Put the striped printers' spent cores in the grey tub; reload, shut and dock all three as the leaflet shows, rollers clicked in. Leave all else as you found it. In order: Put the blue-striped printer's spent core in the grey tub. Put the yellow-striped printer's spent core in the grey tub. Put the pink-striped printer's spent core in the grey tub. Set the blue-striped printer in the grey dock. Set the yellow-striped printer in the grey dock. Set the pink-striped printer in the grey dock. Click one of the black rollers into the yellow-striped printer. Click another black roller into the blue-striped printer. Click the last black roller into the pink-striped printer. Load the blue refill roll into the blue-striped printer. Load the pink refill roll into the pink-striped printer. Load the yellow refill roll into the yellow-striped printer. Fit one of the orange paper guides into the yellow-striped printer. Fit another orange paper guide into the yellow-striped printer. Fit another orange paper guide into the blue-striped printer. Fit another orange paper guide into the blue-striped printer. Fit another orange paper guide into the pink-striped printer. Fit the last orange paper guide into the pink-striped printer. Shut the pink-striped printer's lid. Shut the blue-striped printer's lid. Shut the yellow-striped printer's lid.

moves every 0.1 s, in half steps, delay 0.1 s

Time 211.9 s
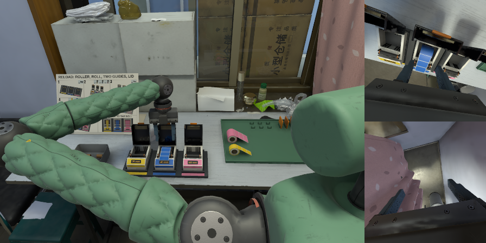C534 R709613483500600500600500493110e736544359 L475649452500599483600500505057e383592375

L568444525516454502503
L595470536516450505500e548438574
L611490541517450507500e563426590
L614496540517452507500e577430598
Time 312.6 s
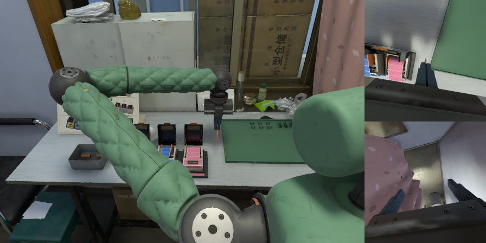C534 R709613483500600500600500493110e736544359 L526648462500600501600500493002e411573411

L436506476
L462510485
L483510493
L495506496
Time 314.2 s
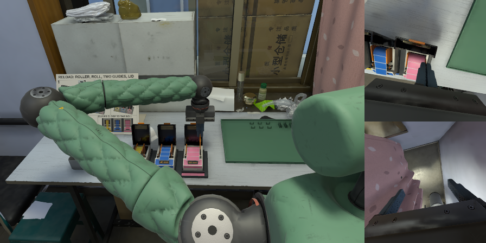C534 R709613483500600500600500493110e736544359 L511651456500600500600500493002e399580399

L504510495
L501516496
L500518497
L498514499
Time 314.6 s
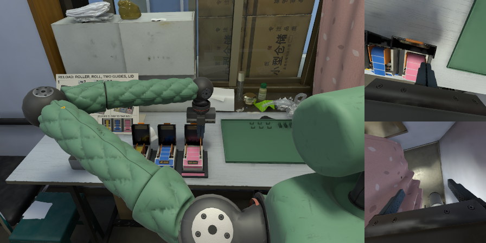C534 R709613483500600500600500493110e736544359 L511654456499600499600501492002e399580400

L497510500
L497506498
L497504498
L498506499
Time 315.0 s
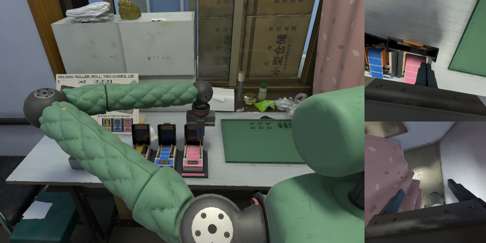C534 R709613483500600500600500493110e736544359 L511657456499600499600501492002e399582400

L498512499
L500518497e509500511
L500522497
L498520499
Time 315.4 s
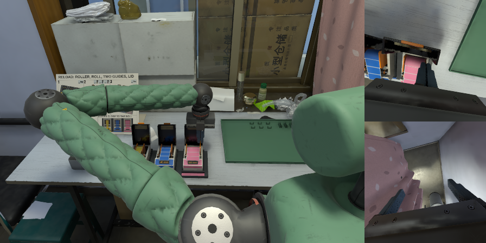C534 R709613483500600500600500493110e736544359 L511660456499600499600501492002e400582401

L498518499
L498510499
L498502499
hold
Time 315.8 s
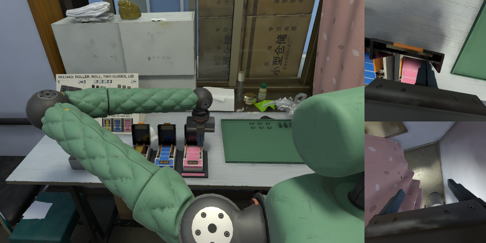C534 R709613483500600500600500493110e736544359 L511664456499600499600501492002e400584401

L500498497
hold
hold
L498498499500500500510
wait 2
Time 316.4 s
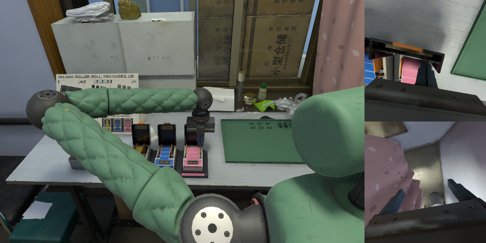C534 R709613483500600500600500493110e736544359 L511664456499600499600501492012e400584402

hold
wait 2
L498484499
L498468499
L500448497
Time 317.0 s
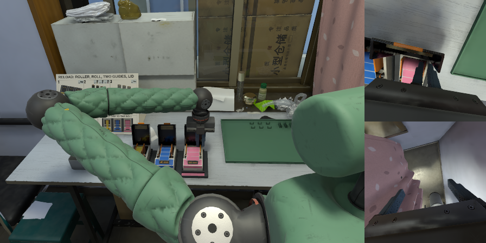C534 R709613483500600500600500493110e736544359 L511663456499600499600501492012e400583401

L498430499500500500503e505474496
L497416508e508466496
L495410521500500500493
L484436553
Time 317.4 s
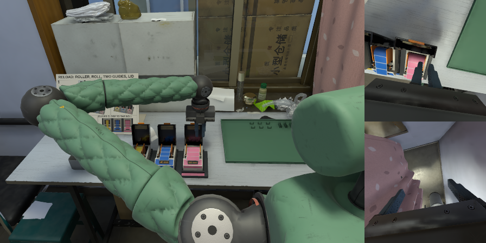C534 R709613483500600500600500493110e736544359 L510649457499600499600501492015e400578399

L474468580500500500485
L475500578501500498500e518500526
L481520560
L488528533
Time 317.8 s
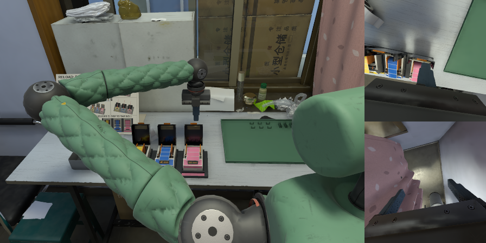C534 R709613483500600500600500493110e736544359 L507641471500600499600500492000e402576401

L495528511
L497520500
L498510499
L498504499
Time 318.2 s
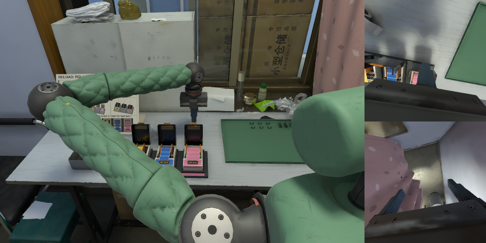C534 R709613483500600500600500493110e736544359 L505646476500600500600500492000e402578403

L498504499
hold
hold
L500498497
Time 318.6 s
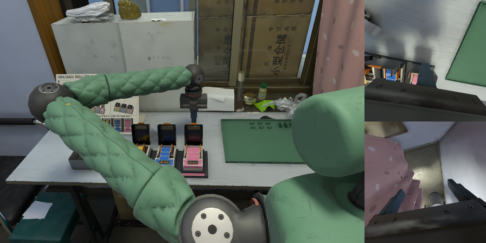C534 R709613483500600500600500493110e736544359 L505648476500600500600500492000e402579403

hold
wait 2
L497490473
L494486446e485500479
L492486433503498500500e479502470
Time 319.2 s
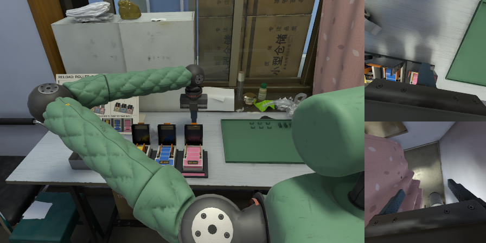C534 R709613483500600500600500493110e736544359 L505647474500600500600500492000e401579402

L492492425e476506468
L492502423
L493516424
L495530432
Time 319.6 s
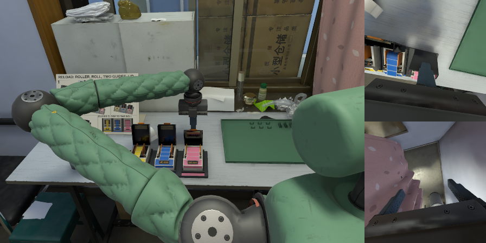C534 R709613483500600500600500493110e736544359 L503647456500600501600500493000e393582391

L495538442
L495542452e491518491
L496540465e495512496
L498532479
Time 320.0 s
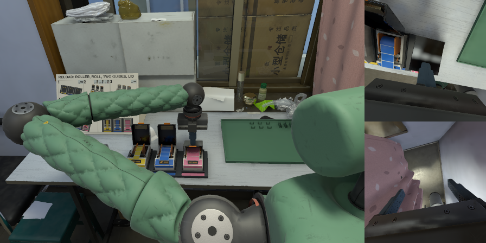C534 R709613483500600500600500493110e736544359 L503654445500600501600500493000e391586388

L499524487
L500520490
L500516493
L498508496
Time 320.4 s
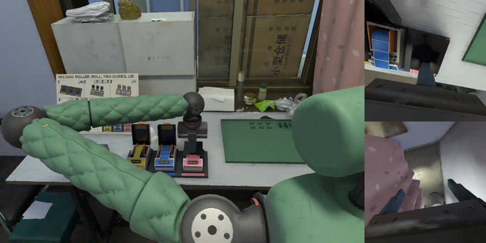C534 R709613483500600500600500493110e736544359 L502661442500600501600500493000e390588387

hold
hold
hold
L498492499
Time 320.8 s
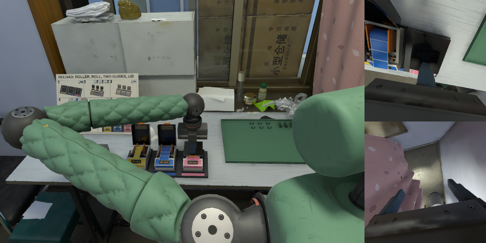C534 R709613483500600500600500493110e736544359 L502661442500600501600500493000e390588387

L497476500
L489452512
L478436524
L466426540e501480491
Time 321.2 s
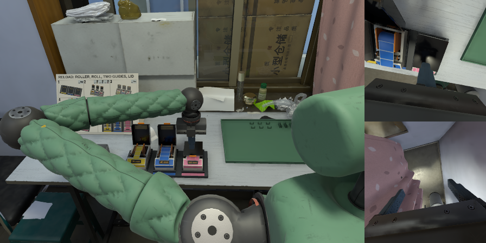C534 R709613483500600500600500493110e736544359 L501654444500600501600500493000e389588386

L457424556e504480495
L447440570e503490500
L437462583e505496506
L433482590e506498512
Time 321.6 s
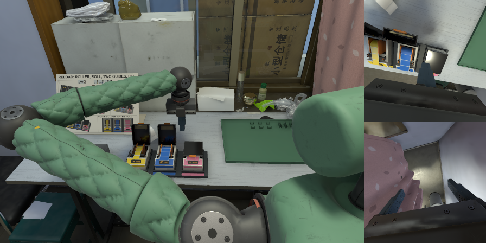C534 R709613483500600500600500493110e736544359 L491641458500600501600500493000e388585383

L434494588e509502519
L445510569502498501500e509504519
L460522548
L478528526
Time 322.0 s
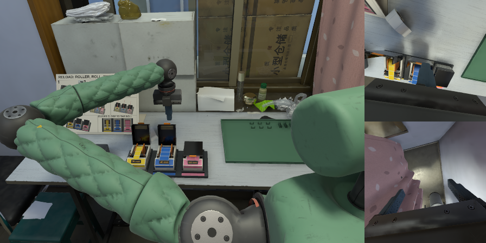C534 R709613483500600500600500493110e736544359 L478641475500600500600500493000e389585384

L492528511
L499520502
L500510497
L500504497500500500500
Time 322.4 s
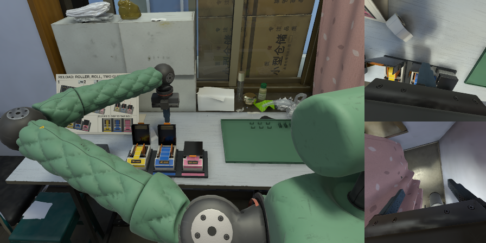C534 R709613483500600500600500493110e736544359 L476647478500600501600500494000e389588385

L501502498
L501502498
hold
hold
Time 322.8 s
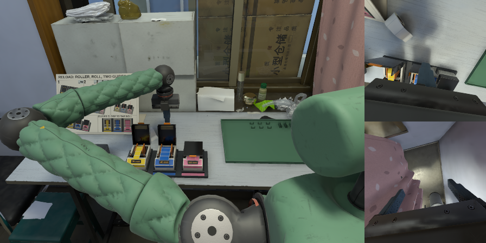C534 R709613483500600500600500493110e736544359 L476648477500600501600500493000e389588385

hold
L498490472
L497486446
L494486429e483510466
L495492425e481512462
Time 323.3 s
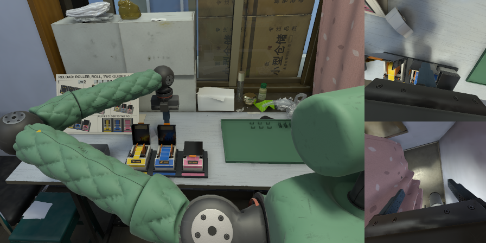C534 R709613483500600500600500493110e736544359 L476647472500600501600500494000e386590381

L495502425e481520462
L497516426
L496530433
L496538440
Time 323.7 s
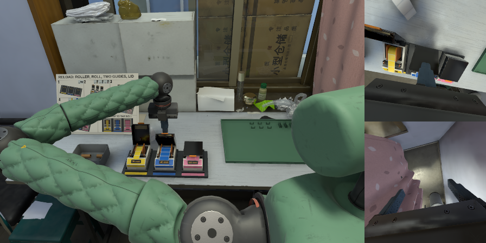C534 R709613483500600500600500493110e736544359 L475648456500600501600500494000e381595370

L497540453
L497538466
L499532477
L499526487
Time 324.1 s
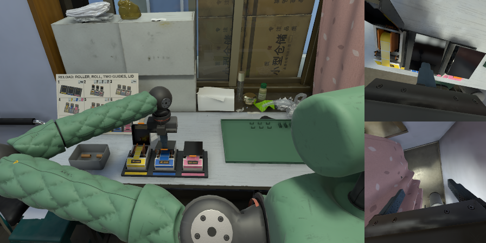C534 R709613483500600500600500493110e736544359 L474657446500600501600500494000e378601363

L500520493
L499514494
L501506496
hold
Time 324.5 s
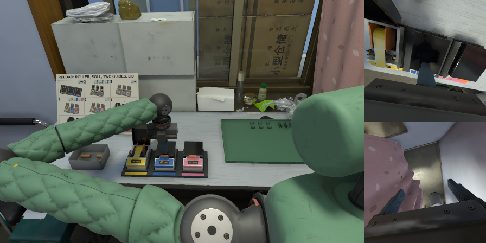C534 R709613483500600500600500493110e736544359 L474661444500600501600500494000e377603362

hold
L500492497
L498476499
L489452512e506478509
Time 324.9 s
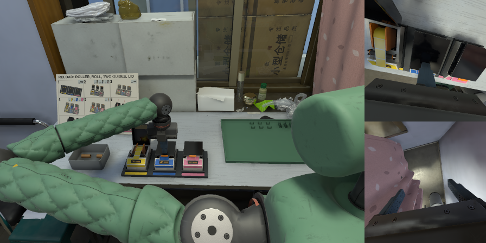C534 R709613483500600500600500493110e736544359 L474660444500600501600500494000e377603362

L478434526e508474513
L468424544
L459426557
L447442570
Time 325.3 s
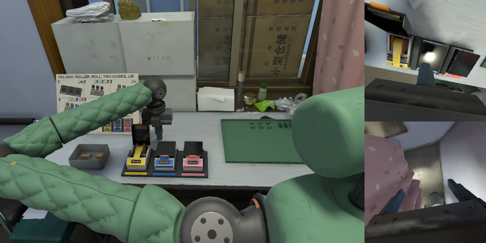C534 R709613483500600500600500493110e735544359 L468646451500600501600500494000e378600362

L439462582499502502500
L434480588e514474535
L434494588
L446510572
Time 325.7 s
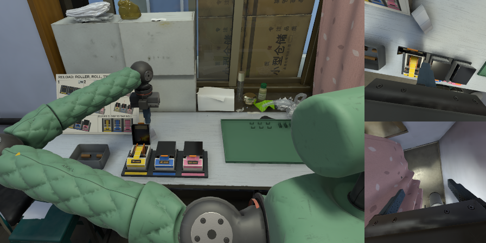C534 R709613483500600500600500493110e735544359 L455640470500600500600500493000e380596367

L464524550
L480528528
L492528511
L497518500
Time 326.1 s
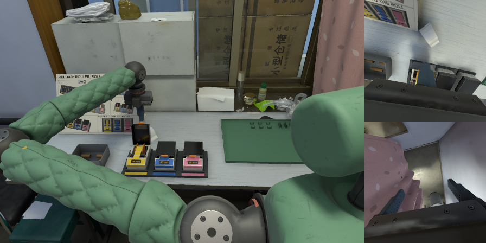C534 R709613483500600500600500493110e736544359 L448645480500600500600500493000e381595372

L500508497
L502504497
L502502497
L501500498
